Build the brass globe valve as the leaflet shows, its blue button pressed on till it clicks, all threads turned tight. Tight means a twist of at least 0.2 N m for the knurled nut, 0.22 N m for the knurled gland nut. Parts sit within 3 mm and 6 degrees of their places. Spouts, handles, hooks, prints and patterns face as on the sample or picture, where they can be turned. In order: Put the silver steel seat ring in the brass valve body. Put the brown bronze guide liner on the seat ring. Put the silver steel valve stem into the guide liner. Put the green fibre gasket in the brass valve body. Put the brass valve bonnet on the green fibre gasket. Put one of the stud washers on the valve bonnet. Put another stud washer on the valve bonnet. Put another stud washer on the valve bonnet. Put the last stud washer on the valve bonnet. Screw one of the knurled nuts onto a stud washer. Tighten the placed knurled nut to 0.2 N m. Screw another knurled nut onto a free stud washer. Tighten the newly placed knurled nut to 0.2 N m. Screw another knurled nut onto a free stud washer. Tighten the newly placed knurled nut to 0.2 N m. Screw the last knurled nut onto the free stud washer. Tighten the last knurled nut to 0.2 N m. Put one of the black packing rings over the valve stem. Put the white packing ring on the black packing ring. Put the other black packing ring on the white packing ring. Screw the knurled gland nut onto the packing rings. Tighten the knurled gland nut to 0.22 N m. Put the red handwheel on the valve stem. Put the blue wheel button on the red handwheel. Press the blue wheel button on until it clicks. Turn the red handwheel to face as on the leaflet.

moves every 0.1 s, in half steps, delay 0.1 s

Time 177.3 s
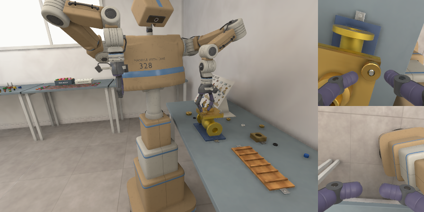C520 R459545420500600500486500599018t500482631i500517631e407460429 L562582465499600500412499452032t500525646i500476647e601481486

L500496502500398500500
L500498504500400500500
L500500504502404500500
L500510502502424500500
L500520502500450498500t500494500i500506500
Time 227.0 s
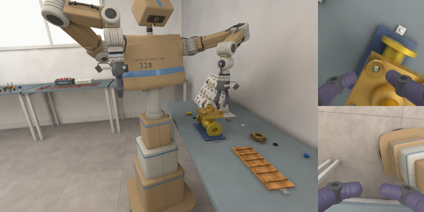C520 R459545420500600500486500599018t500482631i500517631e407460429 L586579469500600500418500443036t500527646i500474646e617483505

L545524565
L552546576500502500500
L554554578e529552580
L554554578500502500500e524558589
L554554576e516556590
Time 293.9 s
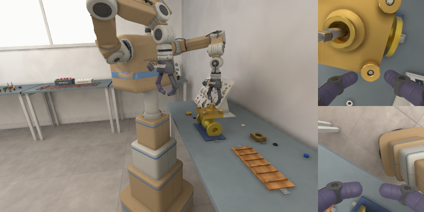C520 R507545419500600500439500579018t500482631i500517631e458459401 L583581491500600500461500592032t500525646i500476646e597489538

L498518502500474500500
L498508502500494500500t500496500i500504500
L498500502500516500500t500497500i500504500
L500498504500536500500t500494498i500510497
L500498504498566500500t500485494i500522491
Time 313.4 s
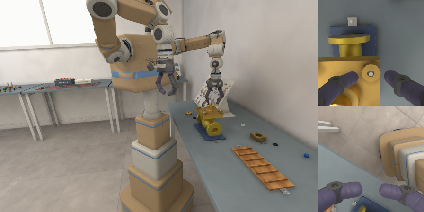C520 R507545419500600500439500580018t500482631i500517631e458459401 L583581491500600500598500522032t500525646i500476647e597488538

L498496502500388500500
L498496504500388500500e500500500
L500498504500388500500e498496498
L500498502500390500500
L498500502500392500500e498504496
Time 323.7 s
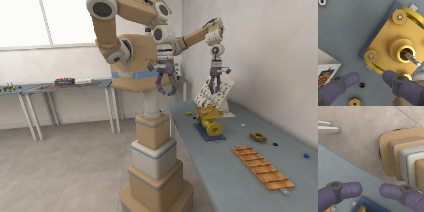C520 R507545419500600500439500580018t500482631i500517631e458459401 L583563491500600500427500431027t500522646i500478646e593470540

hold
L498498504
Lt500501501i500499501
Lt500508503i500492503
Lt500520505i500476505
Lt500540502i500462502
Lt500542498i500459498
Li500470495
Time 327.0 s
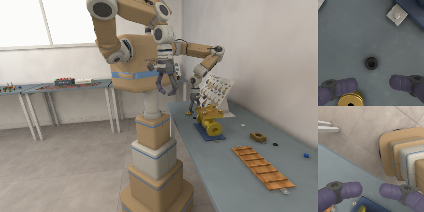C520 R507545419500600500439500580018t500482631i500517631e458459401 L562611529500600500433500426035t500529632i500478630e601512551

hold
L498508502i500499500
L498524502
L500542502
L500552502
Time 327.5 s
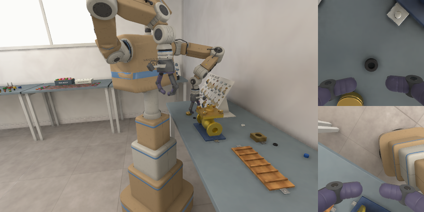C520 R507545419500600500439500580018t500482631i500517631e458459401 L561614529499600500433500426032t500525630i500476631e601514551

L500550502498500498500
L500534500
L498516502e497518512
L498504502
hold
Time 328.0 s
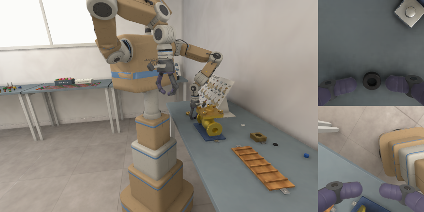C520 R507545419500600500439500580018t500482631i500517631e458459401 L562624529500600500433500426032t500525630i500476631e599523553

hold
Lt500495500i500505500
hold
Li500505500
Lt500497500i500505500
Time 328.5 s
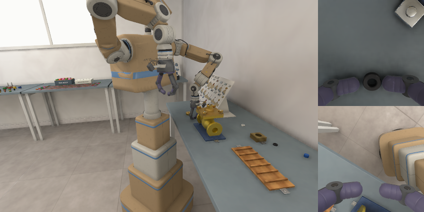C520 R507545419500600500439500580018t500482631i500517631e458459401 L562625529500600500433500426024t500520630i500480631e599523553

Li500505500
Lt500497500i500505500
Lt500501500i500501500
Lt500499498i500504498
Lt500496497i500507496
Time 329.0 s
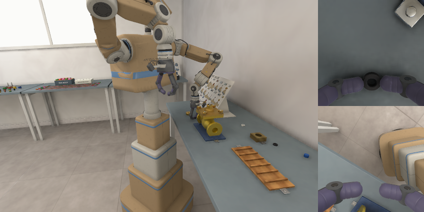C520 R507545419500600500439500580018t500482631i500517631e458459401 L562624529500600500433500426018t500519631i500484631e599523553

Lt500494497i500509495
Lt500498499i500503498
Lt500497499i500505499
Lt500496499i500506498
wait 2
L498480502
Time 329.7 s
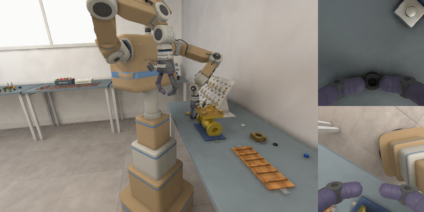C520 R507545419500600500439500580018t500482631i500517631e458459401 L562624529500600500433500426016t500518630i500486630e599523553

L498458500
L501430492t500495498i500507497
L502410484500498500500
L505402474502490500500t500494497i500509496
L506402462502478500500
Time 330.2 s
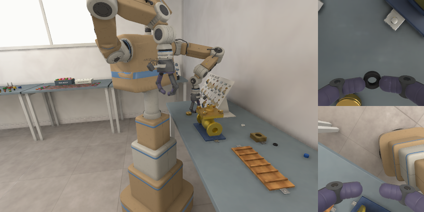C520 R507545419500600500439500580018t500482631i500517631e458459401 L562609526500600499434500425015t500517630i500486630e601514551

L507410453502468500500t500493496i500511495
L510416443500462500500
L511422437500462500500e489428471
L512424433502462500500e480416464
L512428433502462500500e479426470
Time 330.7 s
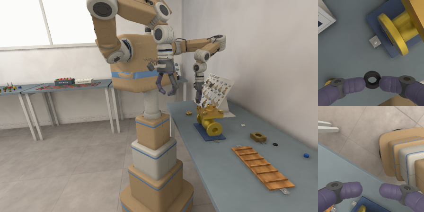C520 R507545419500600500439500580018t500482631i500517631e458459401 L565586512500600500460500408015t500517630i500486631e600495544

L512426433500460500500e478438477
L514424433500460500500e478446479
L513428435500462500500e470442477
L513428435498462500500e467446474
L511430435498464500500e465454472
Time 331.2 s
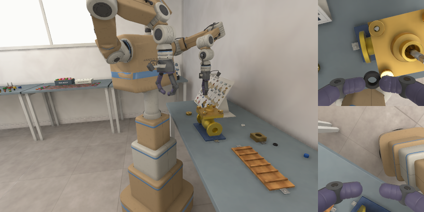C520 R507545419500600500439500579018t500482631i500517631e458459401 L569567493500600500495500400015t500517630i500486631e593477537

L511438439500466500500e461458469
L510456447500470500500e463470470
L508490461498476500500e477496471
L507522475498480500500
L503536488500482500500
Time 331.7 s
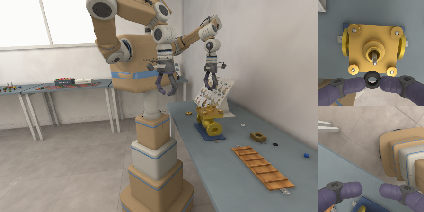C520 R507545419500600500439500579018t500482631i500517631e458459401 L571557480500600500521500402015t500517630i500486631e585468529

L500530498500486500500
L500516502
L498504504498498498500
hold
L500498504
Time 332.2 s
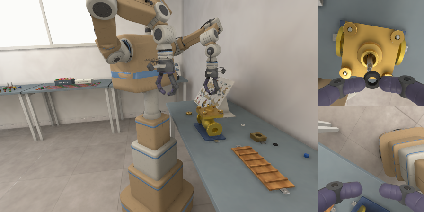C520 R507545419500600500439500580018t500482631i500517631e458459401 L572563478500600500531500405015t500517630i500486631e585473526

hold
L500498504
L499504506
L501516506
L501524508502500500500
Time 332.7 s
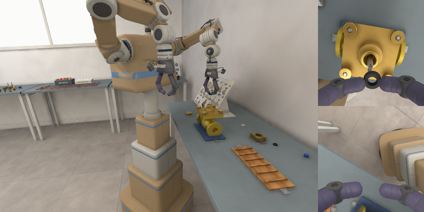C520 R507545419500600500439500580018t500482631i500517631e458459401 L572565478501600500531500405015t500517630i500486631e585473526

L501524508
L501516506
L499506506
hold
hold
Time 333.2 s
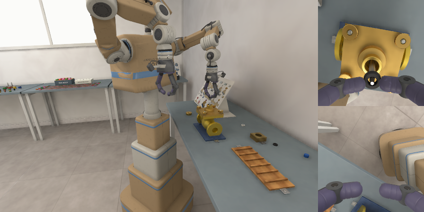C520 R507545419500600500439500580018t500482631i500517631e458459401 L572569479500600501531501405015t500517630i500486631e586476526

hold
L500504502
L500512500
L500522502
L500530504
L500532504
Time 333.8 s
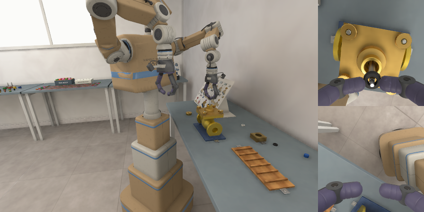C520 R507545419500600500439500580018t500482631i500517631e458459401 L572572479500600501531501405015t500517630i500486631e586478525

L500530504t500493497i500512493
L502524504
L502520504
L500516504
L500514504
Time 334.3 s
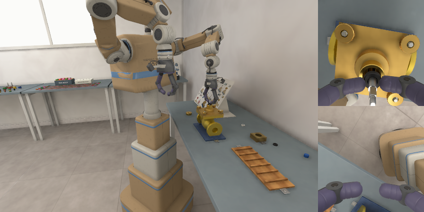C520 R507545419500600500439500580018t500482631i500517631e458459401 L572578479500600501531501405015t500518630i500486630e587483524

L502510504
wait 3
L500498504t500496498i500506497
Lt500500501i500501500
Lt500502500i500498500
Lt500505500i500496500
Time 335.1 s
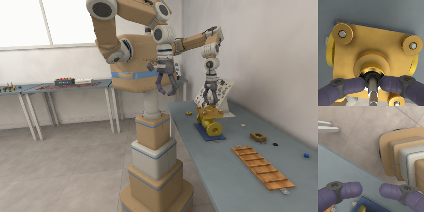C520 R507545419500600500439500580018t500482631i500517631e458459401 L572580479500600501531501405015t500518631i500486630e587484523

Lt500505500i500495500
Lt500504500
hold
Lt500502500
Lt500499500i500499500
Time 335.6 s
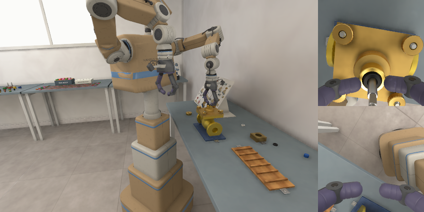C520 R507545419500600500439500580018t500482631i500517631e458459401 L572580479500600501531501405026t500523630i500481630e587484523

Li500499500
Rt500493500i500507500 L500488504t500498500i500499500
L500474504i500499500
L503454510
L506436519
L512426538
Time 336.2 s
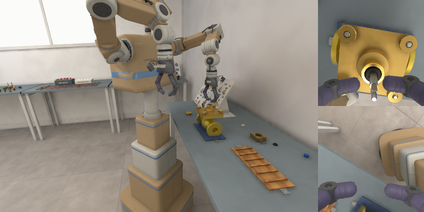C520 R507545419500600500439500580031t500476631i500523631e458459401 L573576479500600501531501405025t500521630i500480631e587481525

L520428555
L526436571e522454571
L528442578500500502500e523460581
L527450580e519466583
L529450582
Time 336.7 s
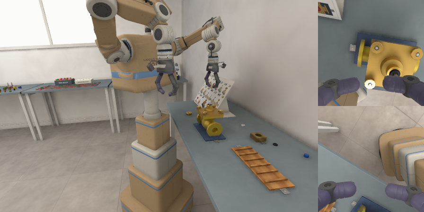C520 R507545419500600500439500580032t500475631i500524631e458459401 L579557495500600499531499405025t500521630i500480631e592468542

L528452578e503464581
L524454571e496466574
L518462556e495478560
L512476540e498490538
L506486521
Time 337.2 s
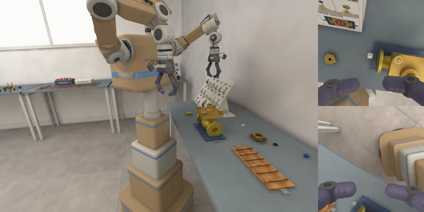C520 R507545419500600500439500580032t500475631i500524631e458459401 L585547512500600499531500405025t500521630i500480631e594460564

L501492508
hold
L498498502500500500500
hold
hold
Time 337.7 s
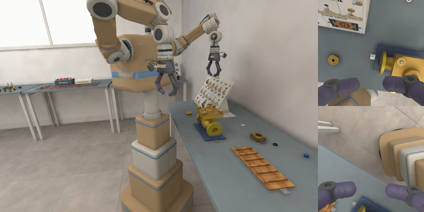C520 R507545419500600500439500579032t500475631i500524631e458459401 L586545515500600500531500405025t500521630i500480631e593459567

B500500502
B500498506
B500496511
B499494517
B499491523
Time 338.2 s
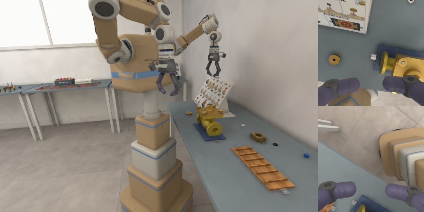C520 R509545419500600500437500578032t500475631i500524631e459459400 L586545516500600500533500406025t500521630i500480631e592459568

B499489529
B499487535
B499485540
B499483546
B499481552
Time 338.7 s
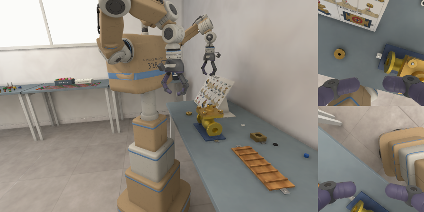C520 R515545418500600500430500571032t500475631i500524631e469459394 L581545523500600500543500410025t500521630i500480631e582459575

B498480556
B498478561
B499476564
B499474570
B499474571
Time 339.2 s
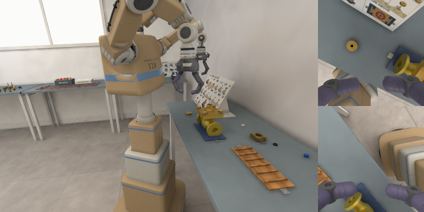C520 R530545418500600500415500552032t500475631i500524631e488459385 L569545537500600500563500422025t500521630i500480631e560460586

B499472576
B499471578
B498470582
B498469584
B499468586
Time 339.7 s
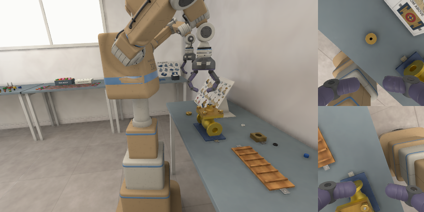C520 R546545423500600500404500529032t500475631i500524631e516459380 L554545547500600500581500441025t500521630i500480631e529460593

B499468587
B499468587
B499468587
B499468588
B499469585
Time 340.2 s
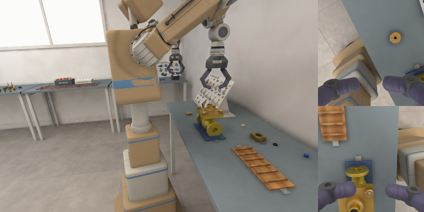C520 R564545436500600500400500493032t500475631i500524631e549459384 L528545555500600500596500473025t500521630i500480631e492460590

B499469585
B499469584
B499469582
B499470580
B499472577
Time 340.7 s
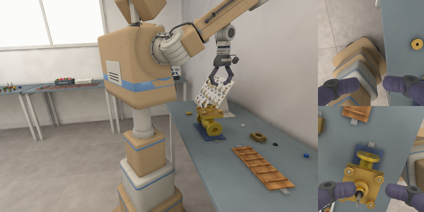C520 R575545450500600500406500466032t500475631i500524631e578459398 L507545554500600500600500501025t500521630i500480631e459460576

B498473575
B498474571
B499475567
B499476564
B499478560
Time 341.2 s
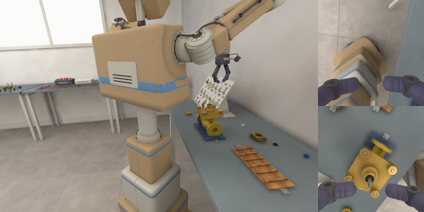C520 R581545466500600500419500441032t500475631i500524631e598459416 L487545547500600500596500528025t500521630i500480631e436460556

B499480555
B499481551
B499484545
B499485541
B499487534
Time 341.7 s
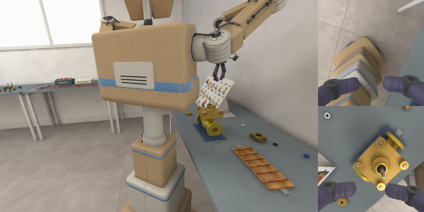C520 R583545479500600500433500425032t500475631i500524631e609459433 L474545539500600500588500548025t500521630i500480631e423460538

B499489528
B499492523
B499494517
B499496511
hold
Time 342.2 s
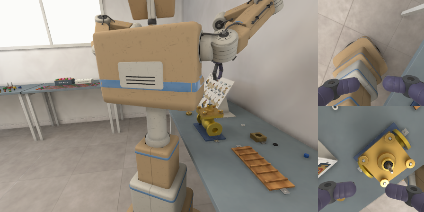C520 R583545485500600500440500420032t500475631i500524631e613459442 L469545534500600500583500556025t500521630i500480631e417459527

hold
hold
R508512499500506500500
R522528500500512500500
R538548502500520500500
